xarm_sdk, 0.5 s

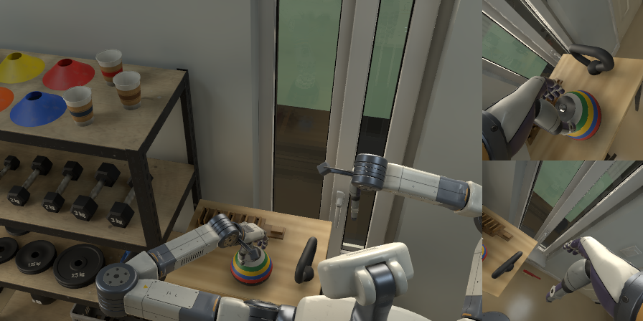R 448 50 390, 0 0 -100, 100 0 0, 96, tips 15 -12 123, 21 106 124, 4 106 125, -13 107 122, -28 104 102. L 434 327 110, 6 4 -100, -86 52 -3, 70, tips 15 -4 125, 21 -89 125, 4 -89 126, -12 -88 122, -27 -94 108. Base. Camera -564 80 1408, 72 20 -67, 24 -97 -3
right.set_servo_cartesian([448.5, 50.3, 390.4, 180.0, 0.0, 90.0])
right.set_gripper_position(850)
right.move_thumb(15.0, -11.9, 123.1)
right.move_index(21.1, 105.6, 124.2)
right.move_middle(4.0, 106.2, 125.3)
right.move_ring(-12.5, 106.7, 121.6)
right.move_little(-28.1, 104.4, 102.2)
left.set_servo_cartesian([433.6, 326.5, 109.7, -178.3, 3.5, -120.9])
left.set_gripper_position(617)
left.move_thumb(14.8, -4.2, 124.6)
left.move_index(21.5, -89.1, 125.4)
left.move_middle(4.0, -88.9, 125.6)
left.move_ring(-12.5, -88.3, 121.7)
left.move_little(-27.4, -93.6, 107.6)
base.move(0.0, 0.0, 0.0)

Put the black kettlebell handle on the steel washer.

right.set_servo_cartesian([448.4, 50.2, 390.5, 180.0, 0.0, 90.0])
left.set_servo_cartesian([433.6, 326.6, 124.7, -178.3, 3.5, -120.9])
left.set_gripper_position(618)
left.move_thumb(14.8, -4.5, 124.6)
left.move_index(21.4, -89.8, 125.4)
left.move_middle(4.1, -88.8, 125.7)
left.move_ring(-12.4, -89.5, 121.7)
left.move_little(-27.3, -91.6, 108.6)
